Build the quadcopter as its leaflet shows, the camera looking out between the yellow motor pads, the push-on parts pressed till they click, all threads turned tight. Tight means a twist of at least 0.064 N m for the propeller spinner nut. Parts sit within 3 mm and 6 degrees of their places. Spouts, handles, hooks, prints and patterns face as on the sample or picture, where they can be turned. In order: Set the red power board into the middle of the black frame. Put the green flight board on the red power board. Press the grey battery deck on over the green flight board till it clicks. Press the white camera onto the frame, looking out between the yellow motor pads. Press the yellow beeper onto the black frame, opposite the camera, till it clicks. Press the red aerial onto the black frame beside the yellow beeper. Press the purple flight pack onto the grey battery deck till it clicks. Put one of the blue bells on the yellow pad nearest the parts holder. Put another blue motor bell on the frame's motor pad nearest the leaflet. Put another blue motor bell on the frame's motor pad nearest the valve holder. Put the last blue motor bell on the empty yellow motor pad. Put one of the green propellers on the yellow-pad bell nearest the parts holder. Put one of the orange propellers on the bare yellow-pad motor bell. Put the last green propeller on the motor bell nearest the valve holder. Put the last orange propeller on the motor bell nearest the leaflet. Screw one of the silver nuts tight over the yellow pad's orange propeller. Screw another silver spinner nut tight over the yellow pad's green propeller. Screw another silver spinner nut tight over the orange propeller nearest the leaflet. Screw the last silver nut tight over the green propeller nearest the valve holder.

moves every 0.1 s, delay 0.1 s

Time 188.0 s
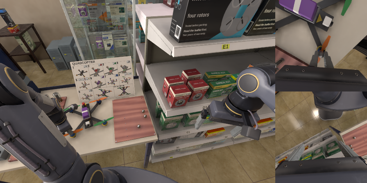C545 R568601301500600500403500522110e582538225 L404662328500600500553500415017e428540289

L500500499500555500500
L500500499500554500500
L500500499500555500500
L500500500500555500500
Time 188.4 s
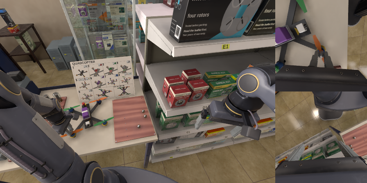C545 R568601301500600500403500522110e582538225 L404662328500600500476500403017e425540288

L500500500500555500500
L500500500500554500500
L500500500500555500500
L500500500500555500500
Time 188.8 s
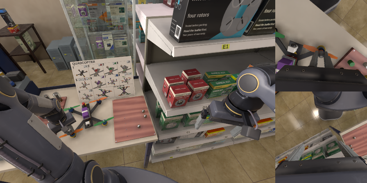C545 R568601301500600500403500522110e582538225 L404662328500600500413500450017e423541286

L500500500500554500500
L500500500500554500500
L500500500500556500500
L500500500500556500500
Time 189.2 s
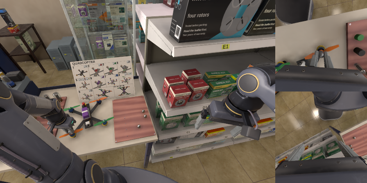C545 R568601301500600500403500522110e582538225 L404662328500600500404500527017e422541285

L500500500500555500500
L501500500500555500500
L501500500500555500500
L501500500500555500500
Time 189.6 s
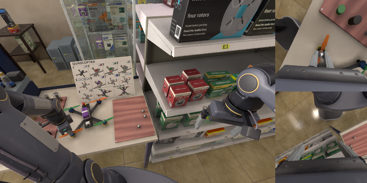C545 R568601301500600500403500522110e582538225 L404662328500600500453500588017e421541284

L501500500500555500500
L501500499500555500500
L501500499500556500500
L501500499500551500510
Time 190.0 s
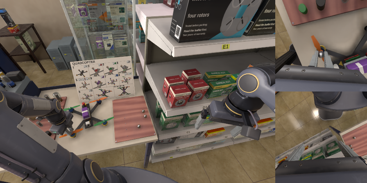C545 R568601301500600500403500522110e582538225 L404662328500600500531500595017e419542283

L501500499500532500507
L501500499500513500500
hold
hold
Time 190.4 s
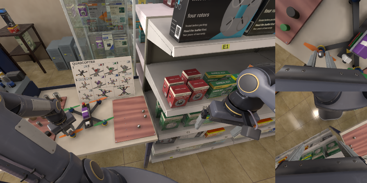C545 R568601301500600500403500522110e582538225 L404663328500600500565500576025e419542283

hold
hold
hold
L500499499500477500500
L500499499500455500500
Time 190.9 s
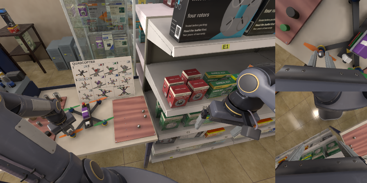C545 R568601301500600500403500522110e582538225 L404663328500600500555500583024e419542283

L500499500500446500500
L500499500500444500500
L500499499500444500500
L500499499500444500500
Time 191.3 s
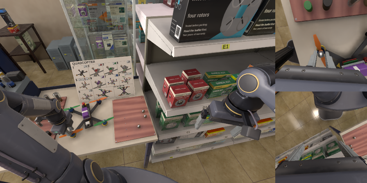C545 R568601301500600500403500522110e582538225 L404662328500600500478500598024e420541284

L500500499500444500500
L500500499500444500500
L500499499500444500500
L501499499500443500500
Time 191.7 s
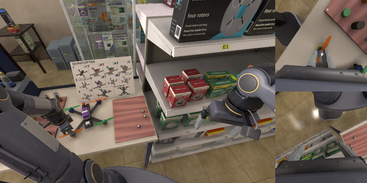C545 R568601301500600500403500522110e582538225 L404663328500600500414500551024e422541285

L501499500500445500500
L500499499500445500500
L500499499500445500500
L500500499500444500500
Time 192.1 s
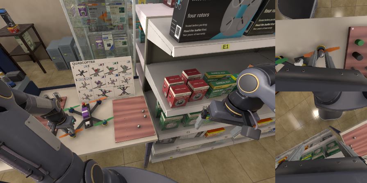C545 R568601301500600500403500522110e582538225 L404662328500600500404500473024e423541286

L500500499500444500500
L500499499500445500500
L501499499500445500500
L501500499500443500500
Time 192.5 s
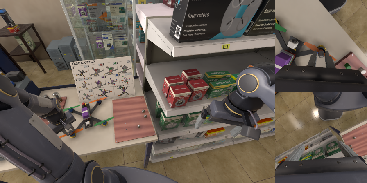C545 R568601301500600500403500522110e582538225 L404662328500600500454500411024e425540287

L500500499500444500500
L500499499500445500500
L500499500500444500500
L500499499501444500500e503499502
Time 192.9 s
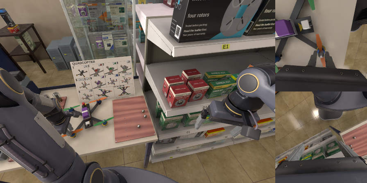C545 R568601301500600500403500522110e582538225 L404662328500600500534500406024e428540290

L500499499500445500500
L500499499500443500500
L500500500500443500500
L501500499500445500500
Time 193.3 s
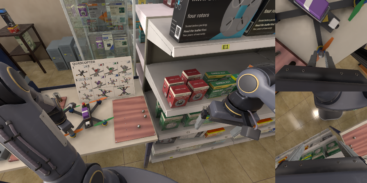C545 R568602301500600500403500522110e582538225 L404663328500600500592500460024e430540292

L500499499500445500500
L500499499500448500500
L500499499500467500500
hold
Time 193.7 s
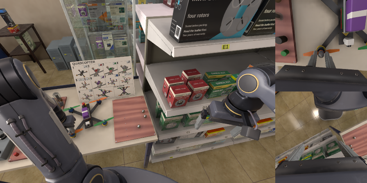C545 R568602301500600500403500522110e582538224 L404662328500600500596500527024e434540295

hold
L500500499500500501476
hold
hold
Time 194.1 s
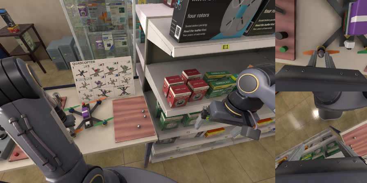C545 R568602301500600500403500522110e582538225 L404663328500600500596500529024e434540295

hold
hold
hold
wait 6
L500499499500523500500
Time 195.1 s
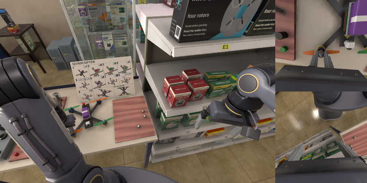C545 R568602301500600500403500522110e582538225 L404663328500600500596500529017e434540295

L500499499500546500500
L500499499500556500500
L500499499500556500500
L500499499500556500500
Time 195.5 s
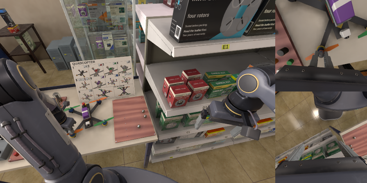C545 R568602301500600500403500522110e582538225 L404663328500600500594500466017e430540291

L500499499500554500500
L500499499500541500500
L500499499500527500500
L500499499500521500500
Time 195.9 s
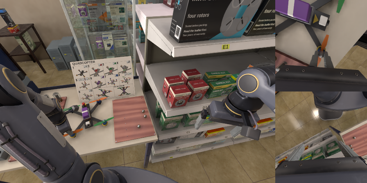C545 R568602301500600500403500522110e582538225 L404663328500600500552500414017e428540289

L500499499500519500500
L500499499500519500500
L500499499500521500500
L500499499500533500500
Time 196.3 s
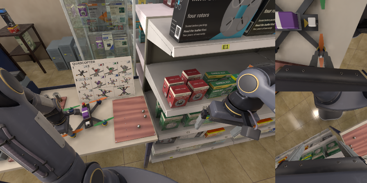C545 R568602301500600500403500522110e582538224 L404663328500600500521500402017e427540289

L500499499500548500500
L500499499500555500500
L500499499500557500500
L500499499500557500500
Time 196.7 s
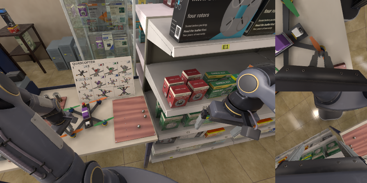C545 R568602301500600500403500522110e582538225 L404663328500600500458500409017e425540287

L500499499500556500500
L500499499500556501500
L500499499500554501500
L500499499500542500500
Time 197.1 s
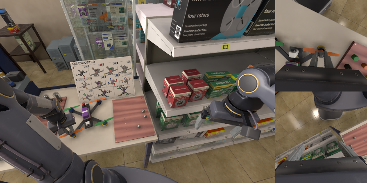C545 R568602301500600500403500522110e582538225 L404663328500600500405500469017e423541286

L500499499500527500500
L500499499500520500500
L500499499500519500500
L500499499500519500500
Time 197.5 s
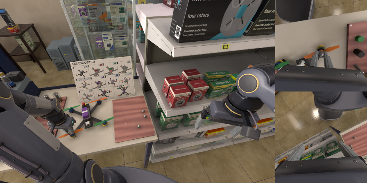C545 R568602301500600500403500522110e582538225 L404663328500600500401500510017e422541285

L500499499500521500500
L500499499500534501500
L500499499500548501500
L500499499500554500500
